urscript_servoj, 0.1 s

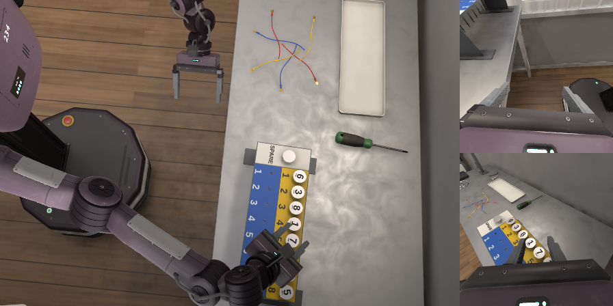R joints 72 9 52 30 -37 -82 136, 783 -302 200, 51 59 -63, 75 -66 -1, 45. L joints 88 50 -115 94 -24 30 -135, 510 87 39, 2 -76 -65, -99 8 -13, 110. Torso joints 703. Camera 655 -448 1277, -3 29 -96, 100 10 0
servoj([1.2514, 0.1510, 0.9030, 0.5191, -0.6478, -1.4329, 2.3668]) # right
rq_move(151) # right
servoj([1.5287, 0.8790, -2.0146, 1.6404, -0.4252, 0.5219, -2.3595]) # left
rq_move(0) # left
set_torso([0.703])

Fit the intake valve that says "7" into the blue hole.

servoj([1.2598, 0.1483, 0.9034, 0.5279, -0.6636, -1.4462, 2.3877]) # right
servoj([1.5411, 0.8880, -2.0051, 1.6539, -0.4408, 0.5217, -2.3536]) # left
set_torso([0.676])
